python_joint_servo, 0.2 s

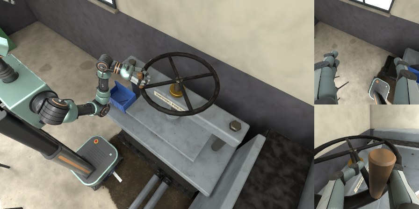R joints 32 -5 129 -63 -97 105, 498 -419 543, 44 -84 -32, -89 -46 0, 11, tips 0 -15 146, 12 13 146, -12 14 146. L joints 52 126 113 -67 97 -54, 303 488 741, 56 29 -77, 41 -91 -4, 126, tips 0 75 145, 12 -74 147, -12 -74 147. Torso joints 892. Camera 65 -826 1247, 41 33 -85, 62 -78 0
right.servo_j([0.566, -0.090, 2.258, -1.095, -1.687, 1.832])
right.gripper.move(0.011)
right.move_thumb(0.000, -0.015, 0.146)
right.move_index(0.012, 0.013, 0.146)
right.move_middle(-0.012, 0.014, 0.146)
left.servo_j([0.911, 2.201, 1.979, -1.169, 1.691, -0.950])
left.gripper.move(0.126)
left.move_thumb(0.000, 0.075, 0.145)
left.move_index(0.012, -0.074, 0.147)
left.move_middle(-0.012, -0.074, 0.147)
torso.move(0.892)

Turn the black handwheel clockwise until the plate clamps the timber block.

right.servo_j([0.618, -0.215, 2.139, -1.073, -1.588, 1.825])
right.gripper.move(0.009)
right.move_thumb(0.000, -0.016, 0.146)
right.move_index(0.012, 0.014, 0.147)
right.move_middle(-0.012, 0.009, 0.145)
left.servo_j([0.907, 2.203, 1.979, -1.166, 1.687, -0.951])
